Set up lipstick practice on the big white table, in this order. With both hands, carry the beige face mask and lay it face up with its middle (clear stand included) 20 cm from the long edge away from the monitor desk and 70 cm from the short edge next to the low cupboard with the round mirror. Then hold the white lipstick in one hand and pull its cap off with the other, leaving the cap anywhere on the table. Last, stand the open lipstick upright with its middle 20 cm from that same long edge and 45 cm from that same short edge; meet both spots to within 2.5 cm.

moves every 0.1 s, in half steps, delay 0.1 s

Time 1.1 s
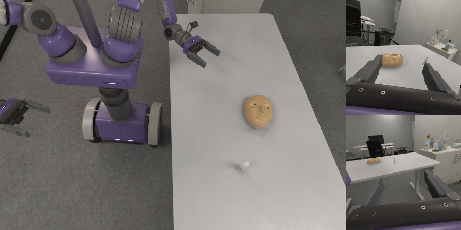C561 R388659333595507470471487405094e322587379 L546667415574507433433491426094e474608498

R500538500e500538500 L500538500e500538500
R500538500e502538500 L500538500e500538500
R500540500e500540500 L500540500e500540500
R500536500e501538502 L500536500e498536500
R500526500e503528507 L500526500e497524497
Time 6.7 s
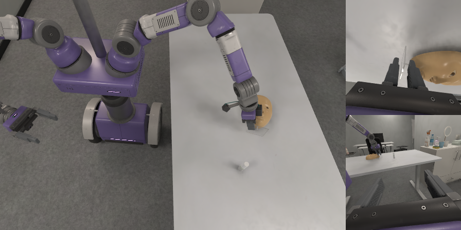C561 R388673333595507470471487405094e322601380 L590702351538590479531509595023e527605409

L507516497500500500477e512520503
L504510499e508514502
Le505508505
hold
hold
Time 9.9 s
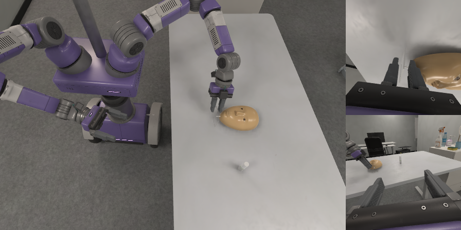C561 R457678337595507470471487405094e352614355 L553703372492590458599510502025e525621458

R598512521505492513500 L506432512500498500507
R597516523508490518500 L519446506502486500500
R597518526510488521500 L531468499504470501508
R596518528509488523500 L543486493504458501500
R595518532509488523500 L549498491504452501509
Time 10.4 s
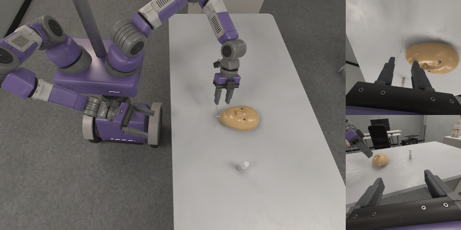C561 R484682343595522480482490402094e375613353 L558690374498591459598510518040e521612458

R595520534509488523500 L552502489504450501500
R595520534509488523500 L554504490506450499509e507472452
R595520534508488520500 L553504492506450499500
R593520534508488520500 L551504491506448501508
R590522535510486521500 L551504491506448501500
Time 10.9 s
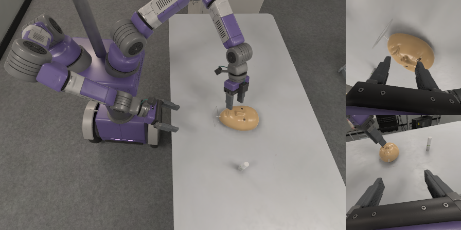C561 R511687353590543494495495400094e398613359 L572691371516593467578509561064e522604446

R585524532508488520500 L551502491506450499509
R572526527503494513500 L551502491506450499500
R560526524 L551504491504448499508
R555528521500500500500 L551504493504448499500
R553530518 L549504493506450501509
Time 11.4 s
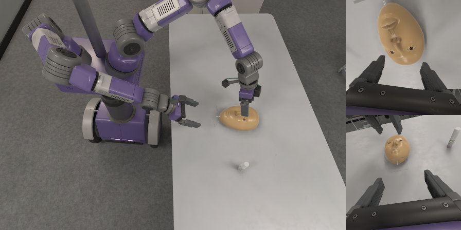C561 R531694361585553502503500400094e416624364 L586692369528594483540505591083e525602431

R553530520 L548506495506450501500
R551532520 L546508494506452499500e521540455
R541526518 L545520494504464499500e527558471
R528518513 L542534497502478500500e527564480
R515508506 L533538501500490500500
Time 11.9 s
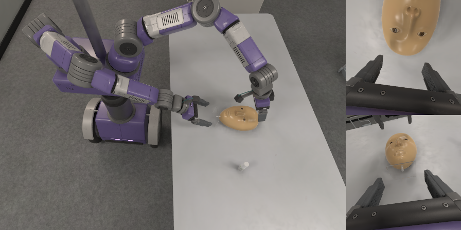C561 R544702366585553502503500400094e427636371 L599696367531595500500500600092e531612419

L522532501
L511516498500500498500
hold
L500500500
hold
R502500500 L500502500
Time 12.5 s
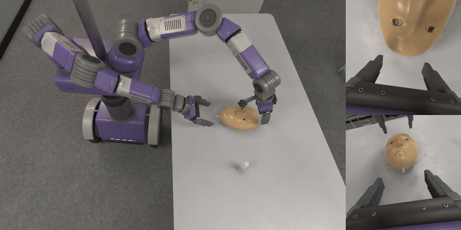C561 R545703366585553502502500400094e429638372 L603701368531595501498500600092e534620416

R512506501 L500514500
R524514502 L500528500e507522504
R534522502500498500500 L500540500e510534509
R537522500500498500494 L500544502
R529520499500500500500 L500536500
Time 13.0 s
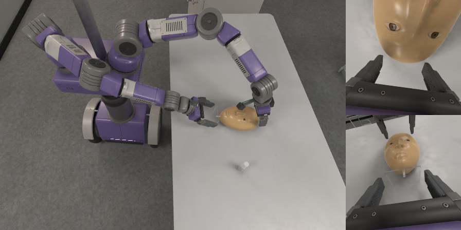C561 R551706366585553503503500400094e432646375 L603708368531595501498500600092e536625417

R519514498 L500524500
R510508500 L500512500
hold
hold
R499498498500500500480 L500500500500498500481
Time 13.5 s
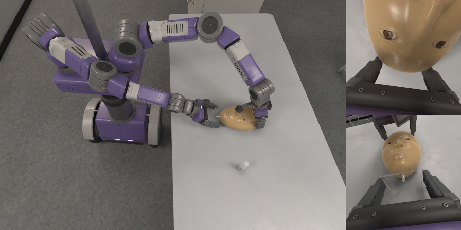C561 R555709366585553503503500400088e435655380 L603713368531595501498500600092e536628417

L500500500
R500500500 L500500500500500500500
hold
hold
R504500501500502500490
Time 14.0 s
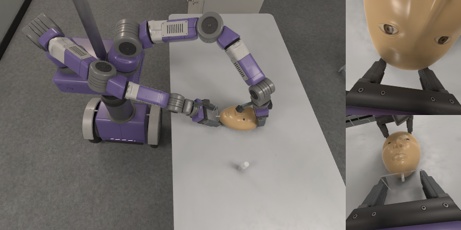C561 R554708366585553503504500400075e435655379 L604712368532595501497500600074e536628417

hold
hold
hold
R500484498 L491488496
R497466495 L485470494
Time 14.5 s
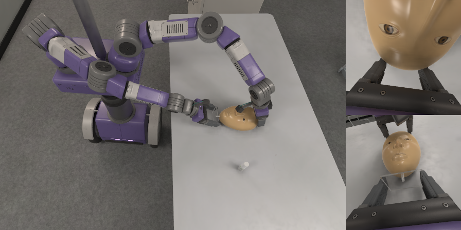C561 R554708366584553503503500400075e435654379 L604712368532595501497500600074e536628417

R490446491 L476450488
R477442484 L465444484
R457456472 L443458470
R436478458 L424480458
R423492449 L409494448
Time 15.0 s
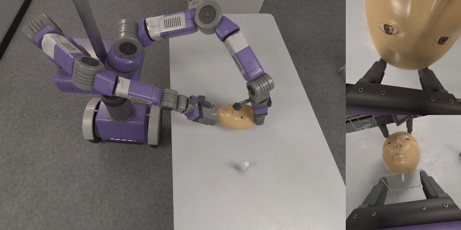C561 R546697361584554502503500400075e428640371 L596701363532595501497500600074e534619417

R423500451500500498500 L411504451
R441518464 L427522461
R463536475 L451540474
R481548485 L469552485
R492546492 L478552491
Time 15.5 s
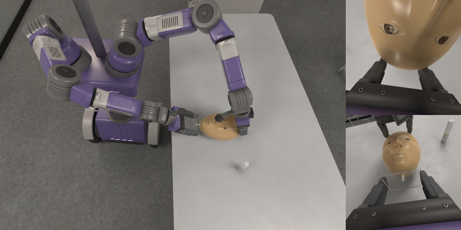C561 R529702351584554503503500400075e412638359 L579706353532595501496500600073e532614412

R499532498 L485536494e510528500
R502516500 L490520498499502504521e509522506
R506506501 Le504510507
hold
hold
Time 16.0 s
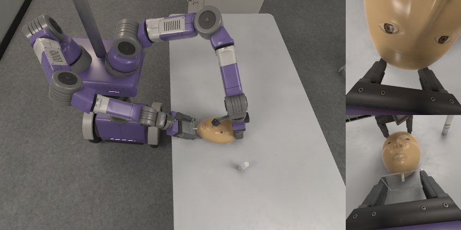C561 R527708350585553502503500400075e411644358 L577712352531595501497500600076e534620412

L496502499
L500502502500500500500
R498500500500500500519
L500500500
R500500500
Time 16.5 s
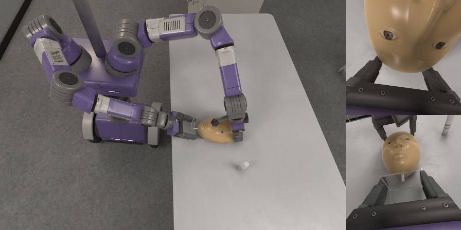C561 R528708350584553502503500400075e411645358 L576713352531595501497500600094e534620412

hold
hold
hold
hold
hold
R490490500 L504480501
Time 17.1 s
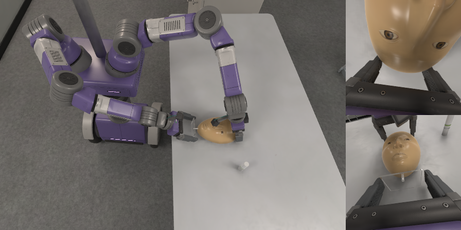C561 R528708350585553502503500400094e411645358 L576713352531595501497500600094e534620412

R480480499 L506458499
R468468497 L511432498
R463462493500502500491 L512422494500498502495
R461460474501508502500 L507436489492488506500
R460462458503516505480 L498462481485478513489
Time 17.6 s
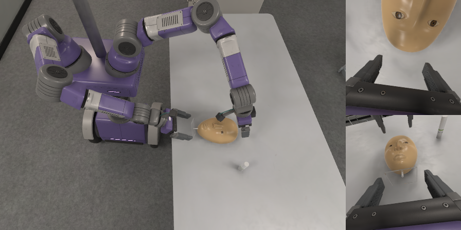C561 R521701349585553501501500400094e407635356 L579698351530595500495501600094e532614413

R464462442503522507500 L495480476479470518500
R466462435502524509481 L494490474475464519482
R467464431502526511500 L494494472473462520500
R465464430502526511488 L491494469475462521493
R465464428502526509500 L491496469474462523500
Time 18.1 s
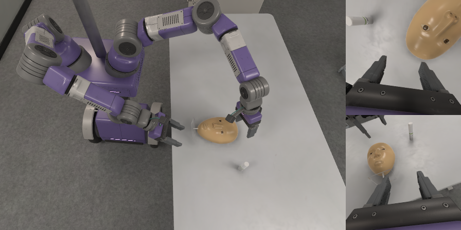C561 R510691332579560484480501402055e404617359 L577693344515598486463518591070e532615415

R465464428500526508489 L491496467473462520494
R465464430500526508500 L493496468473462520500
R466464435502526509494 L493496468473462520495
R472472444503522507500 L493498468474462523500
R480480461501514504500 L493498468474464523497
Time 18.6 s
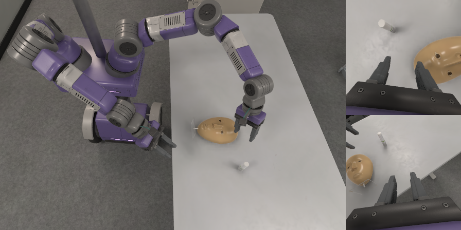C561 R501681313568566467456501410033e404607364 L575692335504594465429527565058e534619417

R488492481499506504500 L495498468473462520500
R496496493 L493500468473462520497
L495500468473462520500
L497500469475462521497
L495500468475462521500
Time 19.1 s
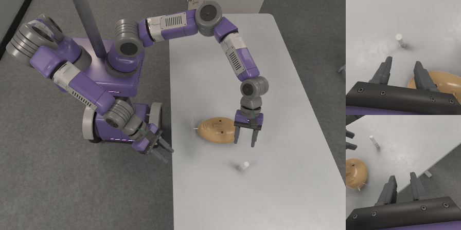C561 R499679309565567465452500412033e404606365 L573692326503582443406522527049e535623421

L495500468473462520497
L497500469473464520500
L499502471475464521500
L499502477479470518500
L500500484485480511500
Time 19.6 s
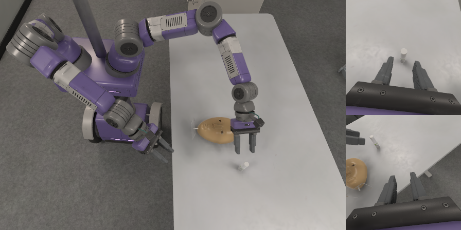C561 R499679309565567465452500412033e404606365 L573692317511568427401504489046e535624423

L500498492492490506500
L499500498498496501497
L500500500498500500497
L500500500500500500497
L500500500500500500497
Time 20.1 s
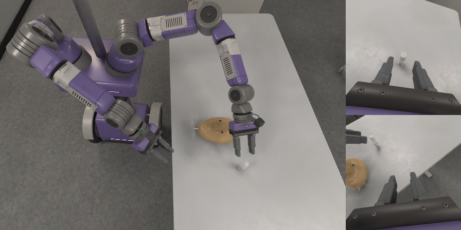C561 R499679309565567465452500412033e404606365 L572692316513564424402500482045e535623422

hold
hold
hold
L501514496
L502528490
L504544482
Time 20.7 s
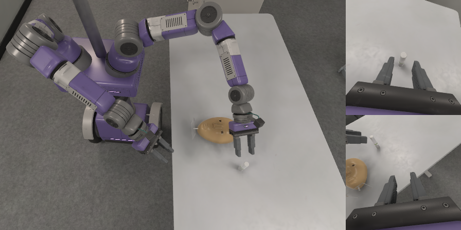C561 R499679309565567464452500412033e404606365 L572693316513564424402500482043e535624422

L505556479
L505558479
L505554481
L503542486
L500530490
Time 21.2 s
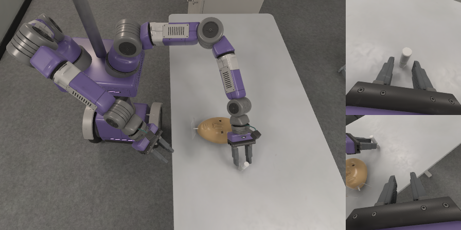C561 R499679309565567464452500412033e404606365 L574707310513564424402500482043e537635415

L502520492
L501512496
L502506500
L500502500
hold
